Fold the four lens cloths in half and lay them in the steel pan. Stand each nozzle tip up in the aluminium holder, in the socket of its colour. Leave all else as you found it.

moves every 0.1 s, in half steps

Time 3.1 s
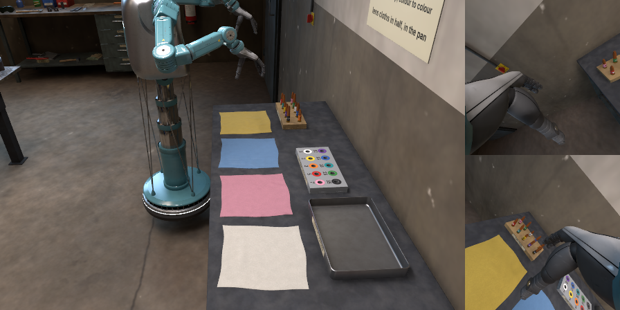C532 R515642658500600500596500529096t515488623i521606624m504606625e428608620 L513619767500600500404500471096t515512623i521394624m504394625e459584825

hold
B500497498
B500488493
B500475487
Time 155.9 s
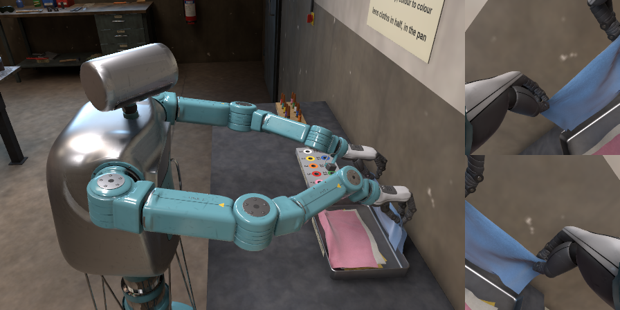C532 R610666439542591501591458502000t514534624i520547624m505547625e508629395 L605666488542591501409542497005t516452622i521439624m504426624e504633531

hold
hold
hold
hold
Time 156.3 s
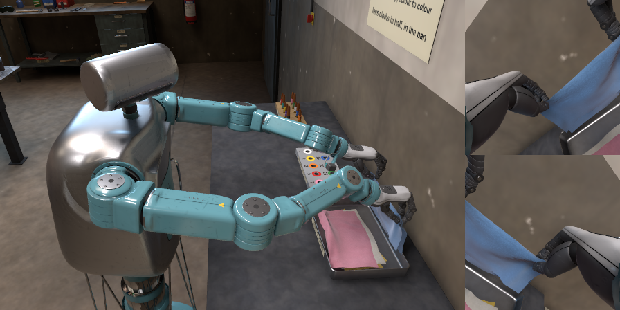C532 R610666439542591501591458502000t514534624i520547624m505547625e508629395 L605666488542591501409542497005t516452622i521439624m504426624e504633531

hold
hold
hold
hold
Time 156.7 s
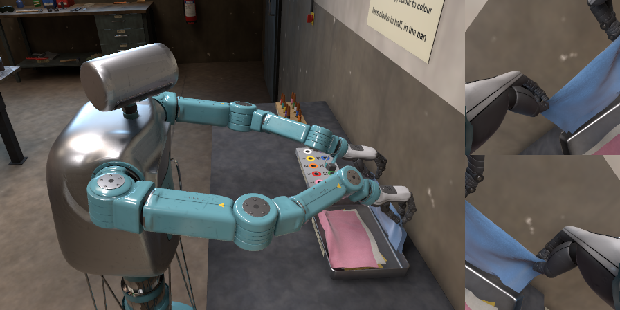C532 R610666439542591501591458502000t514534624i520547624m505547625e508629395 L605666488542591501409542497005t516452622i521439624m504426624e504633531

hold
hold
hold
hold
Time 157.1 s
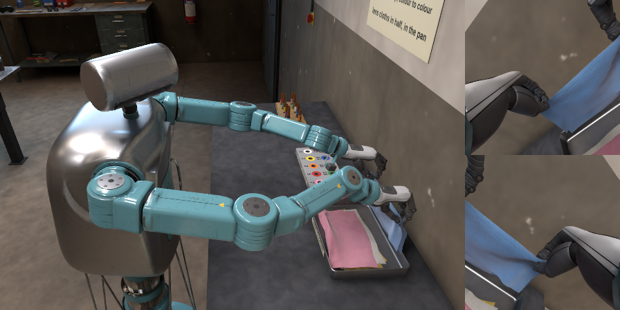C532 R610666439542591501591458502000t514534624i520547624m505547625e508629395 L605666488542591501409542497005t516452622i521439624m504426624e504633531

hold
hold
hold
hold
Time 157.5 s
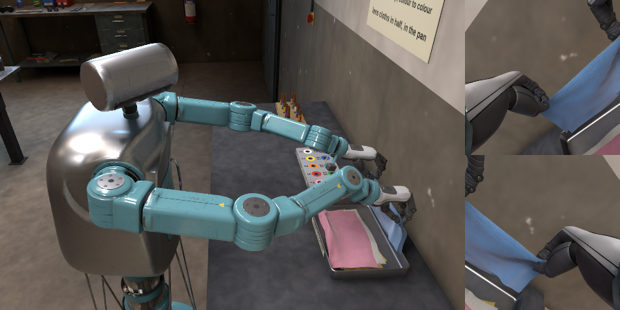C532 R610666439542591501591458502000t514534624i520547624m505547625e508629395 L605666488542591501409542497005t516452622i521439624m504426624e504633531

hold
hold
hold
hold
hold
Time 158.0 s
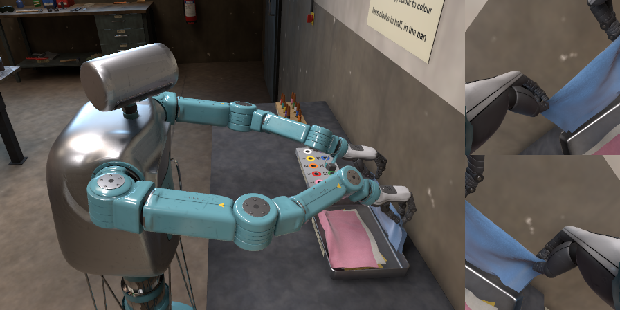C532 R610666439542591501591458502000t514534624i520547624m505547625e508629395 L605666488542591501409542497005t516452622i521439624m504426624e504633531

hold
hold
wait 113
R499512502 L498512499
R497526501 L496524498
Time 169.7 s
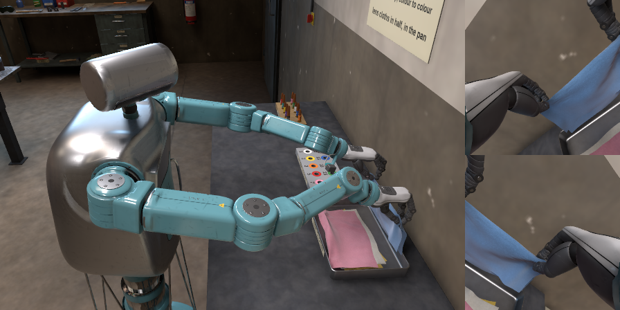C532 R610668439542591501591458502000t514534624i520547624m505547625e508629395 L605668488542591502409542497005t516452622i521439624m504426624e504633531

R497532501 L496532500
R498530499 L494530499
R494530499 L487528500
R489530499 L480526500
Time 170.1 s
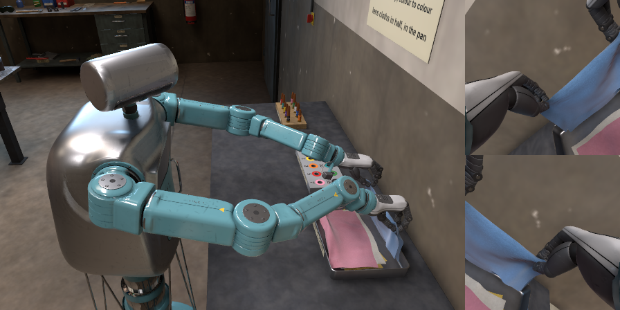C532 R609675439542591501591458502000t514534624i520547624m505547625e507633395 L603674487542591502410542497005t516452622i521439624m504426624e503637532

R483528499 L476526500e494512522
R478526499 L474524499
R474526499 L471520500499500502500
R471524500 L468520498
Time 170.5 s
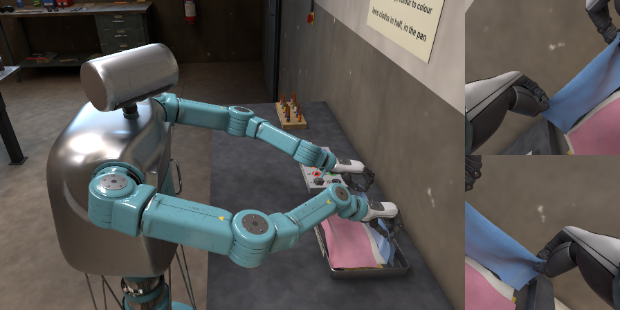C532 R604680439542591501591458502000t514534624i520547624m505547625e506637391 L597679487542591501409542497005t516452622i521439624m504426624e501640536

R468524498501500503500 L465520499501500503500
R468520498e492504474 L465520499501500503500
R468520498498500504500 L467522500499500506500
R467520500497500505500 L470524499498500508500
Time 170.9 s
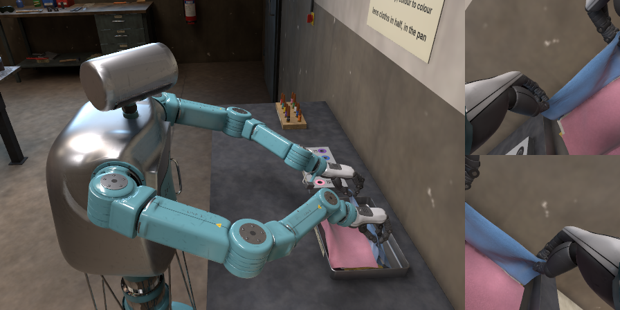C532 R597685439541591501591459503000t514534624i520547624m505547625e504638386 L589684487539592501408539497005t516452622i521439624m504426624e499643541

R467524500500500509500 L472526498500500509500
R472522498500500509500 L472526498500500509500
R472522498500500509500 L472524498500500509500
R473524501499498511500 L472522498500500509500
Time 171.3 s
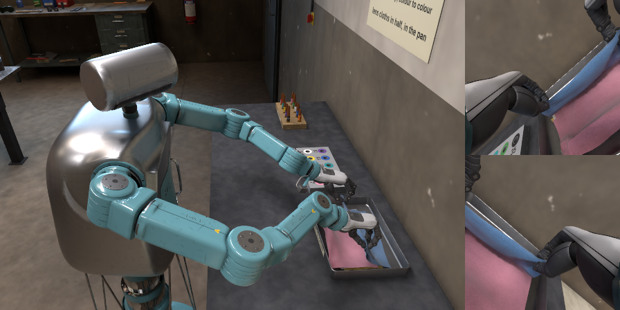C532 R590690439535594501594465503000t514534624i520547624m505547625e503640383 L583689487534594501406534497005t516452622i521439624m504426624e498646543

R474522499499500511500 L474522499500500509500
R477520498500500509500 L476522500498500508500
R477520498500500509500 L476522500498500508500
R476520500500500509500 L477520498500500509500e497502507
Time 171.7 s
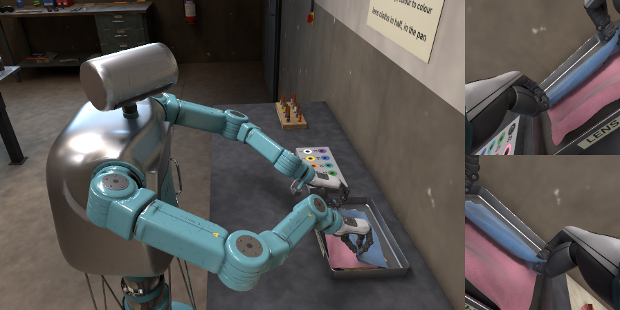C532 R584694439528596501596472503000t514534624i520547624m505547625e502642381 L577694487528596501404528497005t516452622i521439624m504426624e496648545

R478518501498500508500 L478520499501500507500e499500506
R480518500498500508500 L480518500499500506500
R487512499 L487512500
hold
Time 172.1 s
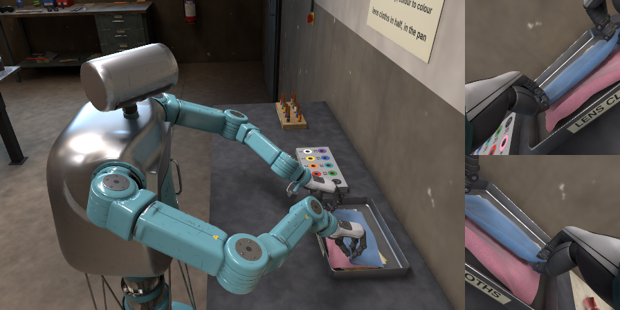C532 R581697438524597500597476503000t514534624i520547624m505547625e501643380 L574697487524597501403524497005t516452622i521439624m504426624e496648546

hold
hold
hold
hold
R499498502
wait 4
R493502501500500496500 L494500499
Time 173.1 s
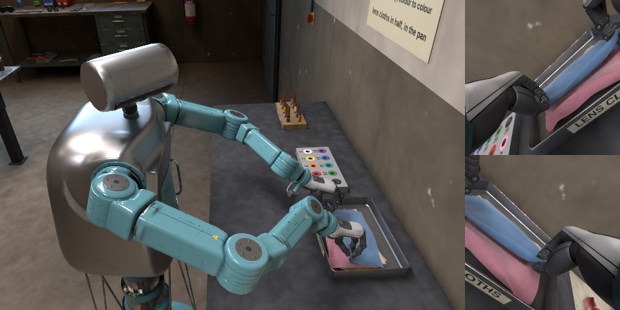C532 R581697439524597500597476503000t514534624i520547624m505547625e501643380 L574697487524597501403524497005t516452622i521439624m504426624e496648546

R485502499502500492500e493502486 L487500500
R479502497502500492500 L482500500
R480500500500500491500 L483500499
hold
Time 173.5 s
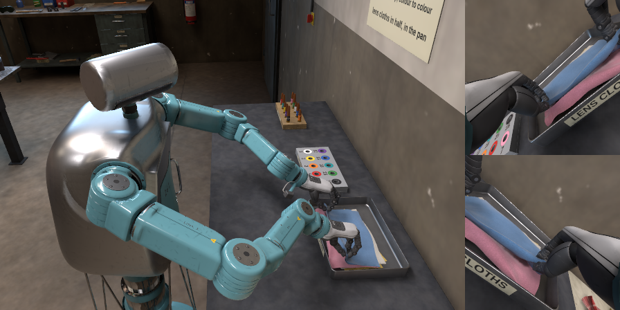C532 R577697438530595501595470503000t514534624i520547624m505547625e500644377 L570697486524597500403524497005t516452622i521439624m504426624e495649547

R496502500501500498500
hold
R500500500
Ri500493497
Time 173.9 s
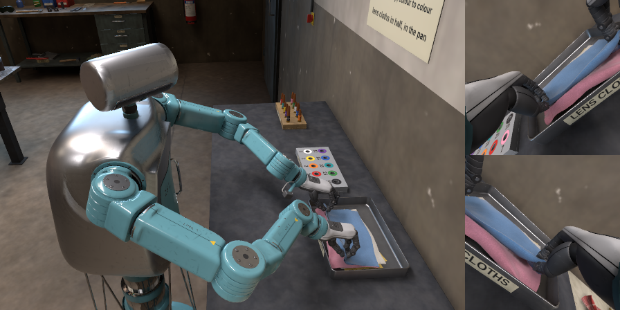C532 R577697439531595501595469503000t514534624i520547624m505547625e499644377 L570697486524597501403524497005t516452622i521439624m504426624e495649547

R500498500500500504500t501509497i500498499m500502499 L500498500501500503500t500502500i500502500m500502501
R500498500498500508500t501501499i501510502m499511500 L500498500500500504500t500513502i500497501m500505501
R500496500500500509500t501496500i500517502m500513500 L501496498500500504500t500520502i500494501m500506501
R497498501500500509500t501495500i500517501m500512500 L500498500500500504500t500518501m500505500
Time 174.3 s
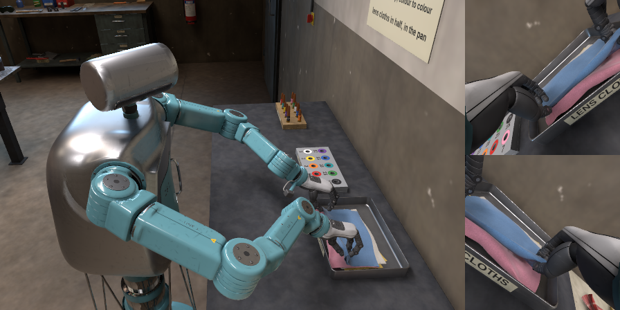C532 R577697439526597501597474503009t515533624i521556627m504557625e500643377 L570696486522598501402522497018t516466624i521435625m504431625e495648547

Ri500513500m500509501 L500498500
Ri500505499 Lt500505500
R500498500
hold
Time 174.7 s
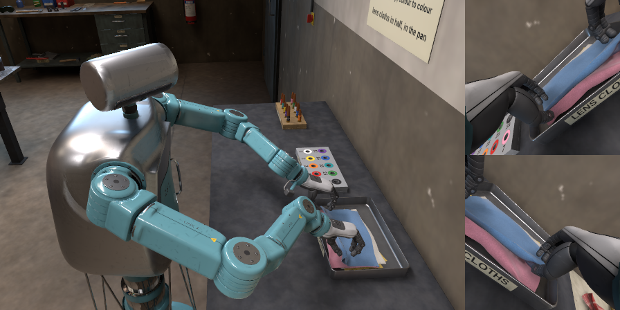C532 R576697439524597501597476503020t515529624i521564625m504564625e500643377 L570696486521598501402521497026t515473624i521433626m504432625e496648547

hold
R496492500499500511500 L496492498498500508500
R489484499500500520500 L492482498499500515500
R482482500499500522500 L487480500499500517500
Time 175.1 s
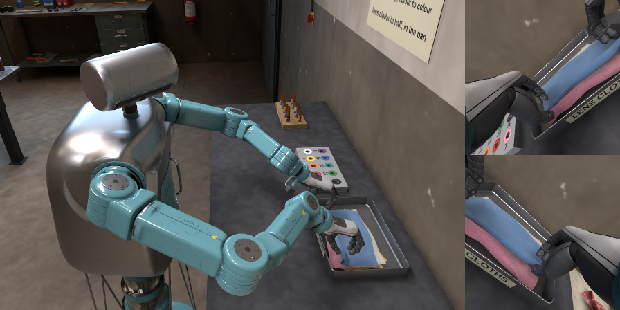C532 R574695439516599501599484503020t515529624i521564625m504564625e501641377 L569694486514599501401514497026t515474624i521433626m504433625e496646547

R474484499499500517500 L482482500500500513500
R470486499499500511500 L478484501500500509500
R466488497498500508500 L474482499499500506500
R468482498e499484484 L477478498500500504500
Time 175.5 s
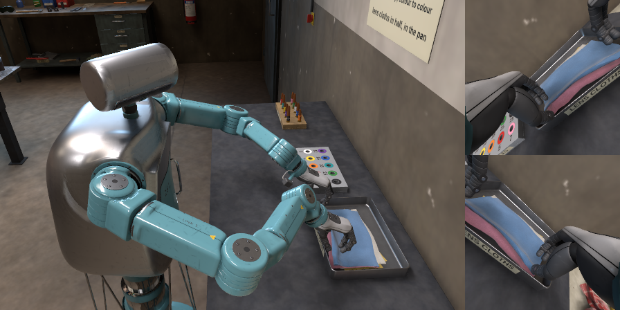C532 R567692438508600500600492503020t515529624i521564625m504564625e501638375 L564690486508600500400508497026t515474624i521433626m504433625e497645548

R472472498501500503500 L483472499
R478468499 L485470499
R481466498 L485470499e502482510
R480466500 L487472500
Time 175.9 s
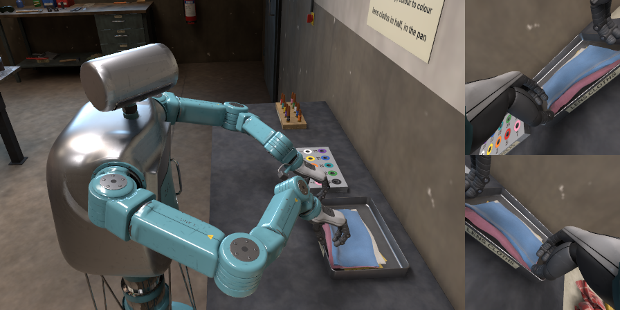C532 R563685438507600500600493503020t515529624i521564625m504564625e500635372 L560684486507600500400507497026t515474624i521433626m504433625e497642550

R482468500 L487472500
R485470499 L487474499
R485474499 L489478499
R491484500 L494486499
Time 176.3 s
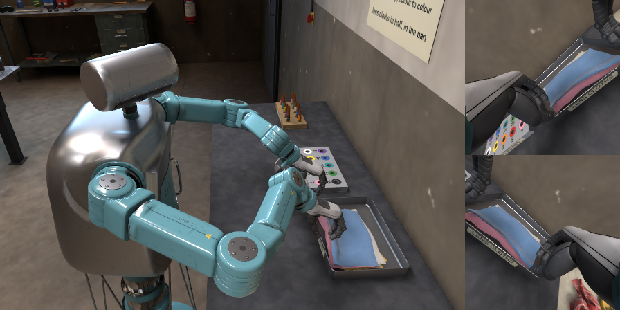C532 R559679438507600501600493503020t515529624i521564625m504564625e500632370 L558679486507600500400507497026t515474624i521433626m504433625e497639551

hold
R500500500 L500500500
hold
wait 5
B500503499
